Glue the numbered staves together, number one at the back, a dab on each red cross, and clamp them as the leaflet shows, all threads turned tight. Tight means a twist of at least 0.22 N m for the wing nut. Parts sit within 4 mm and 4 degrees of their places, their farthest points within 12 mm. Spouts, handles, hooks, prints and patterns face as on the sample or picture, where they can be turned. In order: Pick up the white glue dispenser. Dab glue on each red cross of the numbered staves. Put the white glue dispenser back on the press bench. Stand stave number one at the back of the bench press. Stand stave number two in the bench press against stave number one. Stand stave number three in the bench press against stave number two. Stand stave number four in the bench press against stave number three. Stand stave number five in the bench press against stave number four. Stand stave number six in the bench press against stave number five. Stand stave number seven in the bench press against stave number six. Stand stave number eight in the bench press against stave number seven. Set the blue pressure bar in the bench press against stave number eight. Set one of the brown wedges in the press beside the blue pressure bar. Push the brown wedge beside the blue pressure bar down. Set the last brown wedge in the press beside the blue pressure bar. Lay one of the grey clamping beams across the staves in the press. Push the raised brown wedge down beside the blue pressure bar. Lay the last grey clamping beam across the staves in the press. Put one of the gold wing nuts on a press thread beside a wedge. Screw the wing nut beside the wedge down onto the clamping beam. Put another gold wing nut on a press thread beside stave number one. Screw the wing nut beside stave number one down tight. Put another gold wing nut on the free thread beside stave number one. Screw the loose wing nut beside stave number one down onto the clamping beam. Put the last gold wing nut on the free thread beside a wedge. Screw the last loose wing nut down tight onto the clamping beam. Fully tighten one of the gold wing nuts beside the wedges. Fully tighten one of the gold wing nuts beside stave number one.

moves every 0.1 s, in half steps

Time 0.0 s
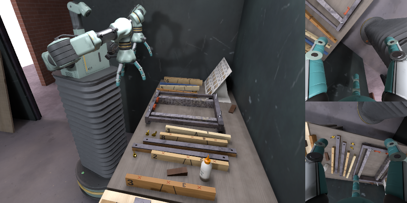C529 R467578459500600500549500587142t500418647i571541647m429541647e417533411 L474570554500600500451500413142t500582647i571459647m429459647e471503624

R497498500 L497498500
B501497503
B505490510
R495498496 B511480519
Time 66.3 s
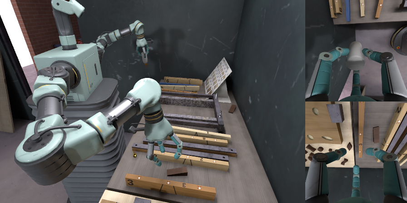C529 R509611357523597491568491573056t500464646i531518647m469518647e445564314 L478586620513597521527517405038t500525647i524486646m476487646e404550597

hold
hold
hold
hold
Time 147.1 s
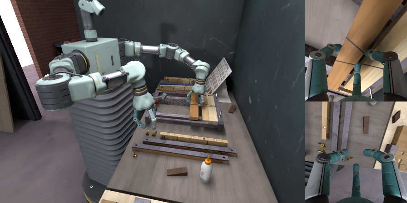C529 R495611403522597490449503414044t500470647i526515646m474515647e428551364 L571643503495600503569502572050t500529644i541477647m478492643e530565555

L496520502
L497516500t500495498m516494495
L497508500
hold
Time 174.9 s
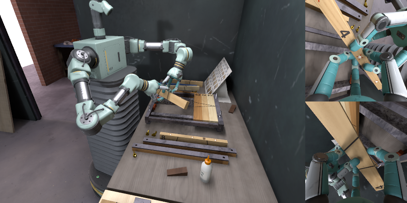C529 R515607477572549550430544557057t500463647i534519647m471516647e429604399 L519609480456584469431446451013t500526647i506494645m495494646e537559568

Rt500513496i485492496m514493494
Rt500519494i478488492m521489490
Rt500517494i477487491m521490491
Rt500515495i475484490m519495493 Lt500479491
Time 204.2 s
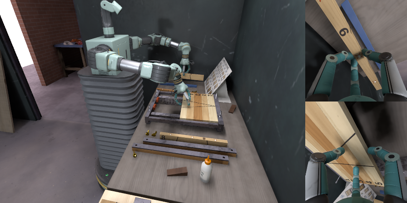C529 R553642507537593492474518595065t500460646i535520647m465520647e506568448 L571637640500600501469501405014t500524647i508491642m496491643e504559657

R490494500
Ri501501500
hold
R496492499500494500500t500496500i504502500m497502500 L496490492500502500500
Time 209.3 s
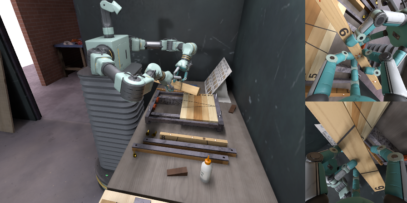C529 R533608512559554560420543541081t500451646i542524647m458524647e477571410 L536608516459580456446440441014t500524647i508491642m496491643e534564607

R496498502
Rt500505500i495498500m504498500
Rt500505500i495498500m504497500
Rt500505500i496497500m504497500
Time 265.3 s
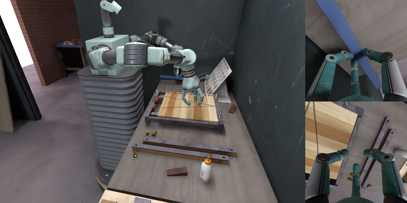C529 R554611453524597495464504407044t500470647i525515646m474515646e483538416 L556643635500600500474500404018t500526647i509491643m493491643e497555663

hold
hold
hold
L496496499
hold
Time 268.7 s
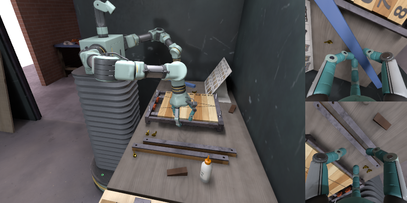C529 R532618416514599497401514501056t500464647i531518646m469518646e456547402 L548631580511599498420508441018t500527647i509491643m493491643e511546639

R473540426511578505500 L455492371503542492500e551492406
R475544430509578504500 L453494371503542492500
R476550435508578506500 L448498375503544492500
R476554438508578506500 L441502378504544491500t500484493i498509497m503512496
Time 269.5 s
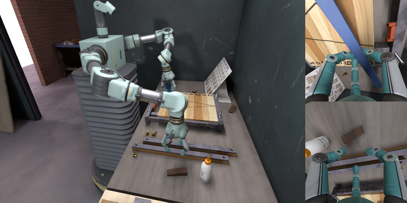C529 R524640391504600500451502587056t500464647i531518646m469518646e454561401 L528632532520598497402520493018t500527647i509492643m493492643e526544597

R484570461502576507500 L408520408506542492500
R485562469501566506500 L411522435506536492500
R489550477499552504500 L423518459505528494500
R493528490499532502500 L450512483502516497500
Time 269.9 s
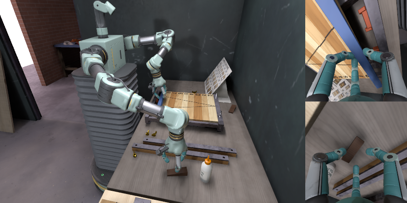C529 R522652384500600500493500600056t500464647i531518646m469518646e457569404 L512636517524597496405525518018t500527647i509492643m493492643e526545575

L476504495500508500500i498509497m502512496
R498496503 L495498504
hold
hold
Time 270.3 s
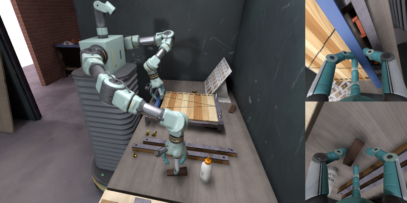C529 R522654383500600500499500600056t500464647i531518646m469518646e458570404 L509637517524597495405525521018t500527647i509492643m493492643e525546573

hold
hold
R495496504 L498498503
hold
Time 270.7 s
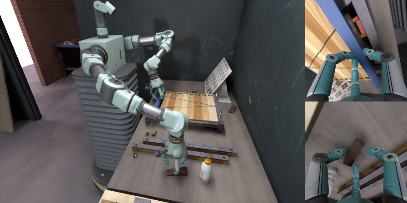C529 R521654383500600500499500600056t500464647i531518646m469518646e458570404 L509637516524597495405525521018t500527647i509492643m493492643e525546573

hold
R498494503
Lt500483493i499509497m501512496
hold
R496506505 L499500504498500499500
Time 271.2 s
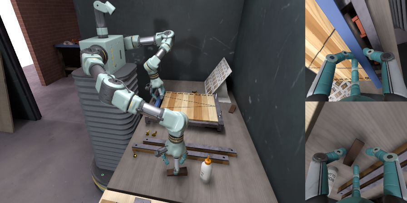C529 R521654383500600500499500600056t500464647i531518646m469518646e457570404 L509637517524597495405524521018t500527647i509492643m493492643e525546573

R497522508 L500504507497498498500
R497536508 L501512508
R498538506 L500522507
R498530506 L499526504
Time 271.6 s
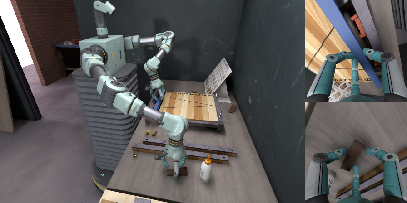C529 R521660384500600500499500600056t500464647i531518646m469518646e459574405 L510640518525597494405526520018t500527647i509492643m493492643e526548574

R498514503 L498522503
L499512502
hold
hold
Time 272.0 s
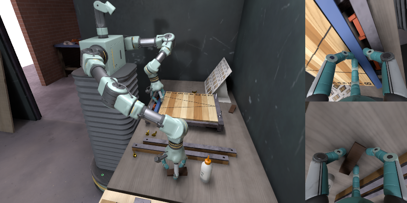C529 R521662384500600500499500600056t500464647i531518646m469518646e459575406 L510643517525597494405526520018t500527647i509492643m493492643e526551573

R498496503 Li499509498m500513497
hold
hold
Lt500484494i495506496m507508495
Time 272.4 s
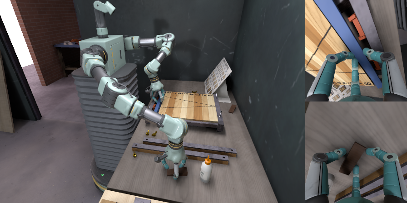C529 R521662384500600500499500600056t500464647i531518646m469518646e459575406 L510643517525597494405526520018t500528647i509492643m492492644e526551573

Rt500505500i496498500m504498500 Lt500491497i497503498m504504497
Lt500501500i501500500m500501500
Rt500505500i496498500 Lt500502500i502500500m498500500
Rt500505500i497498500m504498500 Lt500503500i503499500m497499500
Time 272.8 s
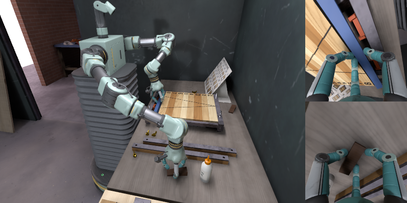C529 R521662384500600500499500600048t500469647i528516646m473516646e459575406 L510643517525597494405526520020t500530647i509491643m493491644e526551573

Rt500505500i497498500m504498500 Lt500503499i504498500m496498500
Rt500505500i497498500m504498500 L498498503i510495502m488495502
Rt500501500i500499500m500499500 Lt500500499i511495503m487495503
Rt500506498i494496498m505496498 Lt500497500i510496503m488496502
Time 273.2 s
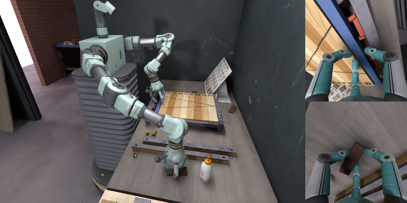C529 R521662384500600500499500600042t500472647i526515646m476515647e459575406 L510643518525597494405526520034t500532646i518487644m483488645e526551573

Rt500511496i488492495m511492495 Li507498502m492498501
Rt500514494i485490493m515490493 Lm494499501
R498490503t500514494i489491495m512491494 L496498502499500494500i503499501m495499501
R498478503t500516494i494491497m508490496 L494496501498500486500i503499501
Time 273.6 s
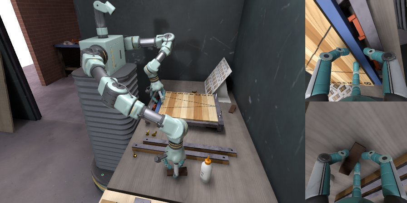C529 R521662384500600500499500600030t500473646i516513643m484513644e459575406 L510643518526596494406527520041t500529647i524486646m476486646e526551573

R498460503i497491498m504490497 L493494502497502480500i503499501m497499501
R496440502t500515494i498491498m504489497 L493492502496502478500i502500500m499499501
R498442503 L496492502497500480500m501500500
R496462505i498490498m503488497 L504494501i499500500
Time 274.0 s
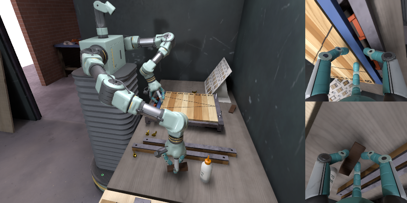C529 R521653384500600500499500600030t500473646i516513643m484513644e457570404 L509642517538592492410539520044t500529647i526485647m473485647e525549567

L512498501498500496500
Ri499489498m502487497 L517500500
R500496503 L513500499
Rt500516494i501489498m502488497
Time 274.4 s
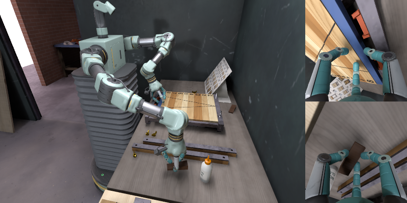C529 R521652384500600500499500600030t500472647i516512644m483512644e457569403 L512642517539591491411540520044t500531647i525485647m474485647e525549568

L496494502
L484490505
Ri502490499m500488498 L479490505t500497500
L484492505
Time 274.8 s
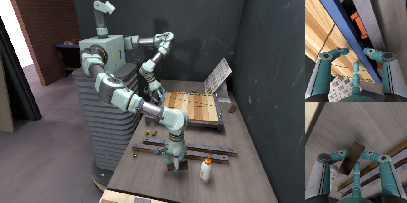C529 R521652384500600500499500600030t500471647i516512644m483512644e457569403 L510641517540591491411540520043t500529647i525485647m474485647e524548567

Lt500499500
Lt500501500
hold
L499498502
hold
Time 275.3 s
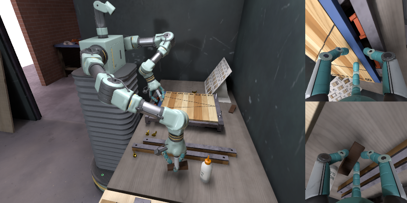C529 R521652384500600500499500600031t500471647i517512644m482511645e457569403 L509641518540591491411541519043t500529647i525485647m474485647e524548567

R499476522504494498500 L507478500491488506500i501500500
R501442553510484493500e481464486 L522440496477468515500
R506412584517474487500 L536404499464452526500
R505404602518470486500 L537386507458448534500
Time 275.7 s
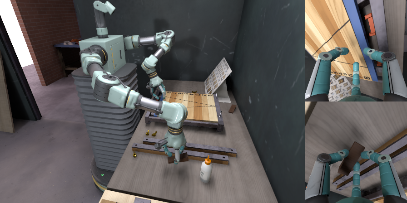C529 R522644392504600506490495599031t500471647i517512644m482511645e453563401 L513632516534593486406534499043t500530647i526485647m474485647e526545578

R506412611516470485500 L536384519458450541500
R508422615516470485500 L537384527459454547500
R508432617517470483500 L546390529459462552500
R509438620517470483500 L561398525460472558500
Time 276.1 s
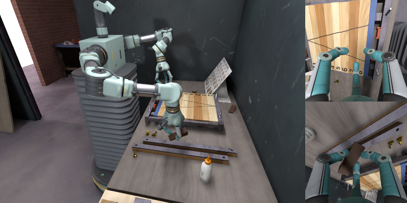C529 R524629413512598518469487594031t500471647i517512644m482511645e447558398 L520611520513594468406501465044t500530647i526485647m474485647e524544607

R509446623516472482500t500518493i501489498m502488496 L578416525460482562500
R511452627514472481500 L594434527460490565500e483562567
R512458630515472479500 L593456528462496562500
R511462631514472478500 L582476523468502554500
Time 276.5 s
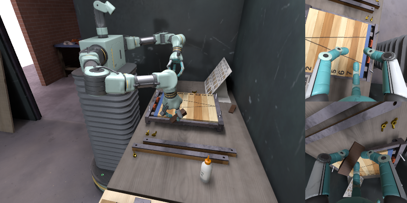C529 R526620437519594530451483585031t500471647i517512645m483511645e448558398 L536597524481581445419455462044t500530647i526485647m474485647e521554622

R509468633514472478500 L557490517477502538500
R509472633512472477500 L527496507
R509478633512472477500e540514519 L503496502496500505500
R509480633512474474500e547514524
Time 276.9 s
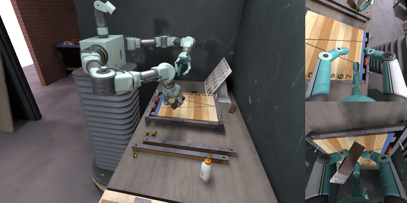C529 R529615462526587541434486573031t500471647i517512645m483511645e453560401 L543596526467571437428438468044t500530647i526485647m474485647e521558621

R508484635512476474500e550520529
R508490635512476474500e554524532
R511490634510476473500
R511498634508476471500
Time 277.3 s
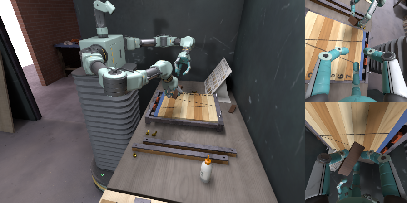C529 R531613488533579552421493561031t500471647i517512645m483511645e463563406 L543596526467571437428439468044t500530647i526485647m474485647e521559621

R510494626508478471500
R507496606508482476500 L497496500
R501498573505488484500
R500496537
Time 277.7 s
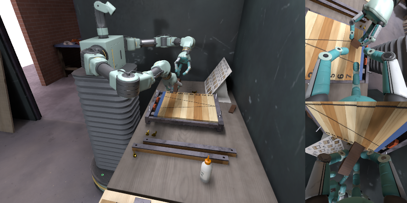C529 R533612509538571559414504550031t500471647i517512645m483511645e473569414 L543596526467571437428439468044t500530647i526485647m474485647e521559620

hold
hold
hold
hold
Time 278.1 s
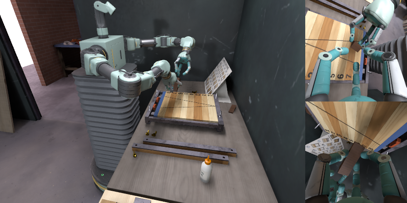C529 R533612510538571560413504550031t500471647i517512645m483511645e473569415 L543596526467571437428439468044t500530647i526485647m474485647e521559620

hold
R497498498
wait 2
R497498500
hold
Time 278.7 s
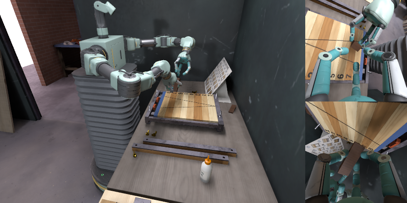C529 R533612510538571560413504550031t500471647i517512645m483511645e473569415 L543596526467571437428439468044t500530647i526485647m474485647e521559620

hold
L495494486507514488500
L491494471513524479500
L487506463511520481500
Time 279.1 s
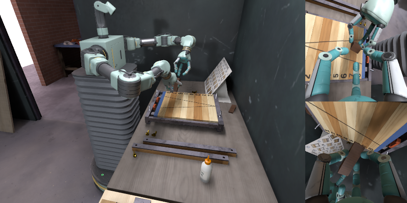C529 R533612510538571560413504550031t500471647i517512645m483511645e473569415 L542595523468576444420446473044t500530647i526485647m474485647e523556616

L482524467
L480538470
L480540473
L486528482
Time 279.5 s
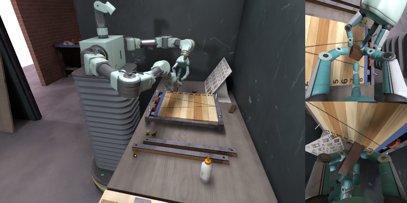C529 R533612510538571560413504550031t500471647i517512645m483511645e473569415 L539603517468578446419448473044t500530647i526485647m474485647e524558612

hold
L496500499
hold
R497498500
hold
Lt500495500i496502500m504502500
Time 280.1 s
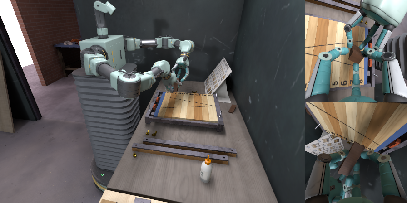C529 R533612510538571560413504550031t500471647i517512645m483511645e473569415 L539603516468578445419448473044t500530647i526485647m474485647e524559611

Lt500494500i495503500
Lt500494500i495503500m504502500
Lt500494500i495503500m504503500
Lt500494500i495503500m504503500
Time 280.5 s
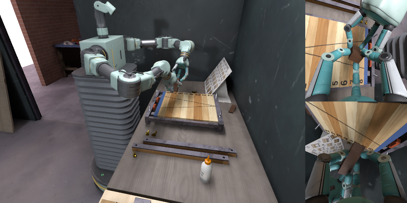C529 R533612510538571560413504550031t500471647i517512645m483511645e473569415 L539603517468578445419448473031t500522647i521488647m479488647e524559611

Lt500494500i495503500m504503500
Lt500494500i499501500m505502500
Lt500496498i495503497m504502498
Lt500492496i488507494m510506495
Lt500489494i484510492m515509492
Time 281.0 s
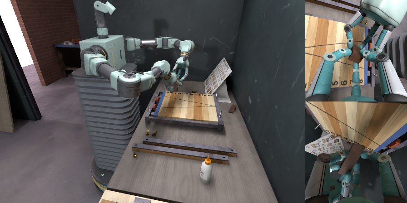C529 R533612510538571560413504550031t500471647i517512645m483511645e473569415 L539603517468578445419448473024t500518647i518489647m482489647e524559611

Lt500491495i488507494m511507494
hold
Lt500490495i488507494m511509494
Lt500489495i487508493m512510493
L496496502500502500500t500487494i485509492m513511492
hold
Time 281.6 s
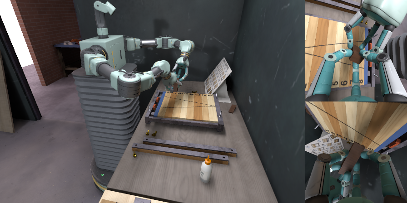C529 R533612510538571560413505550031t500472647i518511645m483512645e473569415 L539603516468578445419448473022t500518646i516491646m483489646e524559611

Li485508492
hold
Rt500509497i500496499m501495499
Rt500501500i499500500m501500500
Rt500498500i501501500m499500500
Rt500497500i503501500m497500500 Lt500489495i489507494m511511493
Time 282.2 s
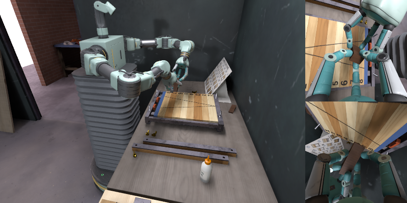C529 R533612510538571560413504550034t500470647i518512645m482514645e473569415 L539603517468578446419448474021t500518646i516491646m483490646e524559611

Rt500496500i504502500m496500500 Lt500491496i491505496m508509495
Rt500493500i510504501m489503500
Rt500495500i510504502m487504501 Li492505496m509509495
Rm486504501
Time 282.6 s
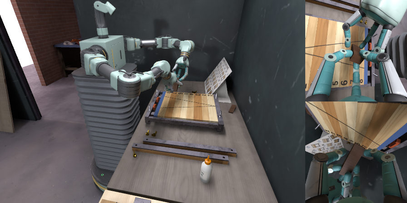C529 R533612510538571560413504550052t500464647i527516646m471517646e473569415 L539603517468578446419448474022t500518646i515491645m482490646e524559611

Ri505502501m492502501
Rm499500500
R495492496i502501500
R489480487m502499500
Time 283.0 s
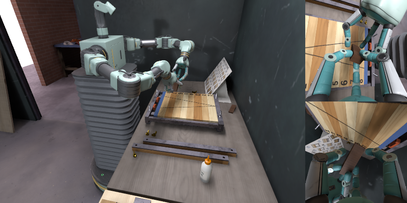C529 R533612509538571560413504550057t500464647i530518646m468518646e473569415 L539603517468578446419448474022t500518646i515491645m482490646e524559611

R482468477
R474458468
R483462448492504504500 L484498505501508491500
R505476419479508509500e481446481 L461498516506524475500i493505497m510509494
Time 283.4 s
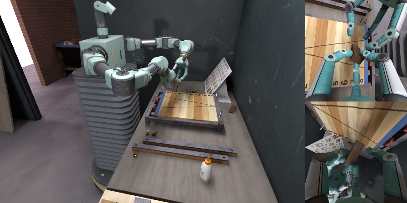C529 R530605501538573557414505551056t500464647i531518646m468518646e468565410 L537604517469579447416451476022t500518646i515491645m482490646e524559611

R524490399465512514500e498434493 L442498525510538463500
R531498389458514517500e505432504 L434500529512544459500
R532502388455516517500e513440512 L433508531513546462500
R532506388455516517500e517444517 L434512529514548463500
